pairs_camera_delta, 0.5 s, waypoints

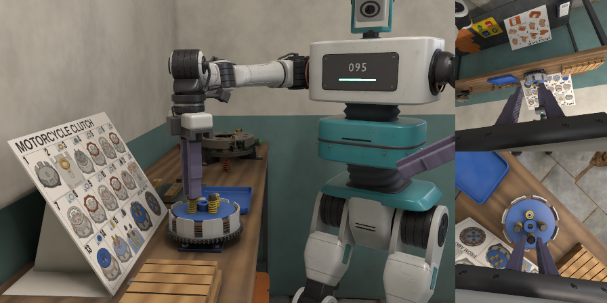R -75 82 899, 2 98 20, 45 17 -88, 24. L 334 32 807, -82 45 36, -30 20 -93, 40. Base. Camera 1196, -2 -98 -20

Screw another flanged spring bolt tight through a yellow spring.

R: position x=+0 y=+0 z=+0 rotation rx=-0.1 ry=-2.3 rz=-0.5 grip=-24 | base forward=+0 left=+0 turn_left=+0.0
